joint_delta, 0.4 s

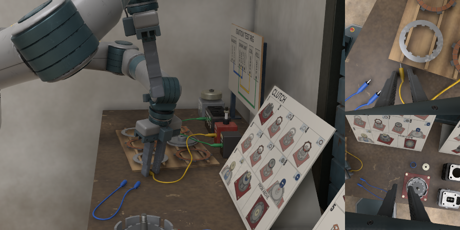R joints 121 64 -88 122 -71 104 -111, 476 -349 328, 17 -3 -99, -16 -99 0, 28. L joints 84 5 -95 90 88 -98 -161, 535 -23 16, -10 24 -97, 91 40 0, 28. Torso joints 640. Base. Camera 232 -1372 561, 25 93 -26, 97 -26 1

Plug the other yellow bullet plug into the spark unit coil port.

R500499500500500500501500 L500501500501500500499472 B500500500
